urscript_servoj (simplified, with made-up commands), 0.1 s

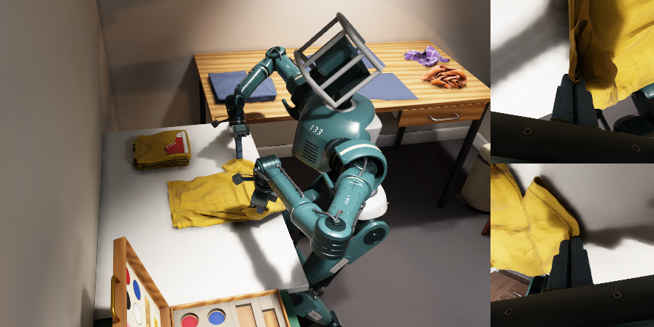R joints 107 90 -125 134 105 -55 -146, 290 -231 23, 1 55 -83, 0 -83 -55, 2. L joints 102 56 -97 137 100 -77 -134, 306 145 99, -1 -19 -98, -55 -82 17, 2. Torso joints 300. Base. Camera 617 1120 1100, -20 -76 -63, -97 22 4
right: servoj([1.8659, 1.5658, -2.1856, 2.3335, 1.8315, -0.9542, -2.5567])
right: rq_move(251)
left: servoj([1.7876, 0.9859, -1.6868, 2.3848, 1.7441, -1.3384, -2.3376])
left: rq_move(249)
set_torso([0.300])
set_base([0.000, 0.000, 0.0000])

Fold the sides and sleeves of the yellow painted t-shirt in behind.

right: servoj([1.8656, 1.5661, -2.1858, 2.3330, 1.8327, -0.9538, -2.5582])
right: rq_move(252)
left: servoj([1.7890, 0.9775, -1.6843, 2.3823, 1.7468, -1.3384, -2.3309])
left: rq_move(252)
